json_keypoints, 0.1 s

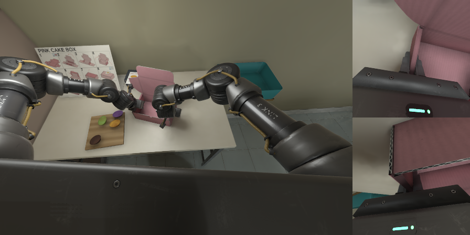R 528 39 33, 52 -11 -85, 21 98 0, 10. L 573 254 31, 51 -10 -85, -20 -98 -1, 9. Base. Head 3 60. Camera 108 1 684, 50 3 -86, 5 -100 0
{"right": {"points": [466.0, 52.8, 134.9, 525.2, 24.8, 33.3, 531.4, 53.9, 33.2]}, "left": {"points": [511.9, 266.3, 133.6, 570.2, 240.0, 31.0, 576.2, 268.8, 31.2]}, "base": [0.0, 0.0, 0.000], "head": [0.050, 1.049]}

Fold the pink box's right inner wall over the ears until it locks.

{"right": {"points": [468.5, 53.5, 112.8, 529.1, 25.7, 12.0, 535.2, 53.3, 12.0]}, "left": {"points": [510.7, 267.1, 117.2, 573.5, 239.7, 17.7, 579.4, 267.4, 17.8]}, "base": [0.0, 0.0, 0.001]}
